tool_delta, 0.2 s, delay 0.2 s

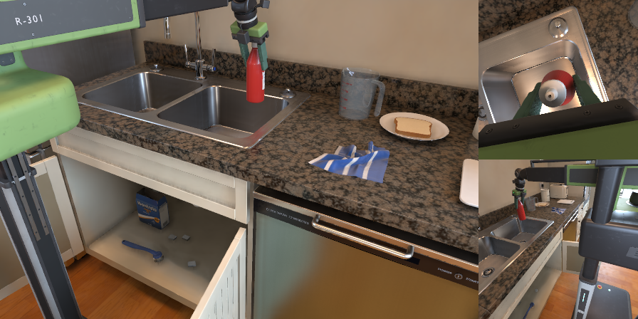R 55 347 1216, 20 94 27, 80 0 -60, 55. Camera 1417, 0 51 86, 100 0 0

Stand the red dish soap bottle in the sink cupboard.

R433503475518501460498
